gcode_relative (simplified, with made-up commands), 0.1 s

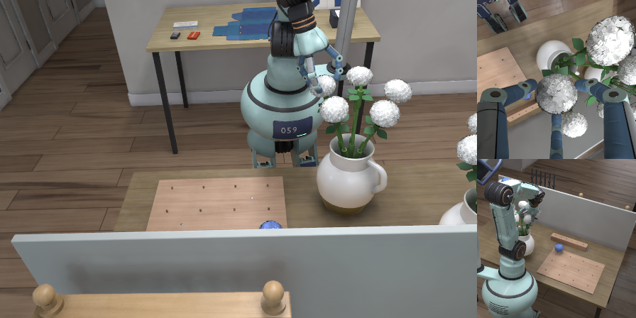R 290 17 401, 23 28 -93, 79 50 35, 68, tips 0 -43 146, 36 21 146, -36 21 146. Base. Camera 1233 -304 930, -78 6 -63, 13 99 -6

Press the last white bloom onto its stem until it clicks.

G91 G1 X0.0 Y0.0 Z0.0 A0.0 B0.0 C0.0 S52.2
M100 (thumb) 0.0 7.8 -2.8
M100 (index) -10.0 -5.8 -4.2
M100 (middle) 9.6 -5.8 -4.2
